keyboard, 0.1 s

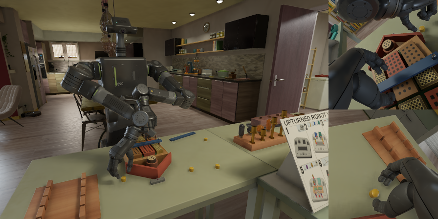R -169 421 615, -1 100 0, -73 0 -69, 35, tips 15 22 124, 24 72 125, 7 72 125, -10 40 66, -21 39 60. L -97 343 819, 0 100 -1, -43 1 90, 47, tips 15 -16 125, 24 -78 126, 6 -78 125, -10 -41 63, -22 -39 58. Base. Camera 462, 0 26 97, 100 1 0

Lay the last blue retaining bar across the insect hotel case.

L> d14 w15 q1
